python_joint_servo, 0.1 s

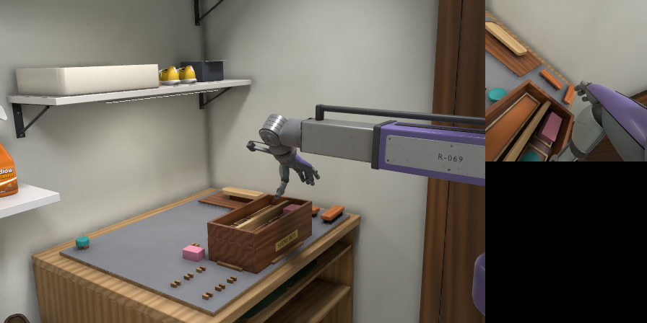R joints -10 92 165 -37 -89 85, 727 4 154, 0 0 -100, 24 -97 0, 93, tips 14 -36 107, 21 130 100, 4 130 105, -13 124 105, -33 119 83. Torso joints 694. Base. Camera -134 923 535, 74 -63 -22, -65 -76 -3
arm.servo_j([-0.169, 1.603, 0.165, -0.647, -1.555, 1.489])
arm.gripper.move(0.093)
arm.move_thumb(0.014, -0.036, 0.107)
arm.move_index(0.021, 0.130, 0.100)
arm.move_middle(0.004, 0.130, 0.105)
arm.move_ring(-0.013, 0.124, 0.105)
arm.move_little(-0.033, 0.119, 0.083)
torso.move(0.694)
base.move(0.000, 0.000, 0.000)

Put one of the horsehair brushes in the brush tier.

arm.servo_j([-0.166, 1.604, 0.165, -0.647, -1.553, 1.486])
arm.move_thumb(0.015, -0.036, 0.106)
arm.move_index(0.021, 0.128, 0.102)
arm.move_middle(0.004, 0.129, 0.105)
arm.move_ring(-0.012, 0.129, 0.103)
arm.move_little(-0.031, 0.121, 0.081)
